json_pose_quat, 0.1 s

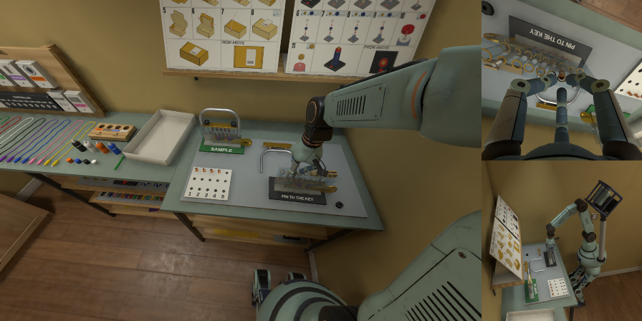R 393 45 177, 1 0 -100, 20 98 0, 17, tips 0 -17 146, 14 8 146, -14 8 146. Base. Camera 47 217 665, 60 6 -80, 10 -100 0
{"arm": {"position": [0.393, 0.045, 0.177], "rotation": [0.005, 0.102, 0.995, 0.000], "gripper": 0.017, "thumb": [0.000, -0.017, 0.146], "index": [0.014, 0.008, 0.146], "middle": [-0.014, 0.008, 0.146]}, "base": [0.000, 0.000, 0.000]}

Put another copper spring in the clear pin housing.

{"arm": {"position": [0.394, 0.062, 0.190], "gripper": 0.021, "thumb": [0.000, -0.019, 0.147], "index": [0.016, 0.009, 0.147], "middle": [-0.016, 0.009, 0.146]}}
